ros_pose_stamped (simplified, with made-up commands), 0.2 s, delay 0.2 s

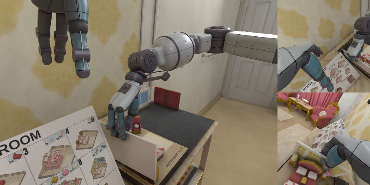R 526 269 971, -6 5 -100, -20 98 6, 2, tips 21 47 153, 34 69 154, 9 70 154. L 464 452 1228, 0 0 -100, -100 0 0, 119, tips 22 14 152, 30 -130 154, 6 -130 154. Base. Camera 130 564 1287, 70 -63 -34, -65 -76 5
right_pose: {position: {x: 0.5261, y: 0.2690, z: 0.9711}, orientation: {x: 0.102, y: -0.994, z: -0.028, w: 0.028}}
right_gripper: {position: 0.0024}
right_thumb: {thumb_x: 0.0214, thumb_y: 0.0467, thumb_z: 0.1528}
right_index: {index_x: 0.0336, index_y: 0.0693, index_z: 0.1542}
right_middle: {middle_x: 0.0095, middle_y: 0.0698, middle_z: 0.1543}
left_pose: {position: {x: 0.4639, y: 0.4519, z: 1.2281}, orientation: {x: 0.707, y: -0.707, z: 0.002, w: 0.000}}
left_gripper: {position: 0.1190}
left_thumb: {thumb_x: 0.0215, thumb_y: 0.0137, thumb_z: 0.1519}
left_index: {index_x: 0.0299, index_y: -0.1297, index_z: 0.1536}
left_middle: {middle_x: 0.0058, middle_y: -0.1302, middle_z: 0.1545}
base: {forward: 0.0000, left: 0.0000, turn_left: 0.000}

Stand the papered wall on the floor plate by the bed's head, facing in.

right_pose: {position: {x: 0.5266, y: 0.2705, z: 0.9647}, orientation: {x: 0.102, y: -0.994, z: -0.028, w: 0.027}}
right_gripper: {position: 0.0000}
right_thumb: {thumb_x: 0.0235, thumb_y: 0.0649, thumb_z: 0.1465}
right_index: {index_x: 0.0317, index_y: 0.0597, index_z: 0.1504}
right_middle: {middle_x: 0.0078, middle_y: 0.0598, middle_z: 0.1494}
left_pose: {position: {x: 0.4637, y: 0.4518, z: 1.2282}, orientation: {x: 0.707, y: -0.707, z: 0.002, w: 0.000}}
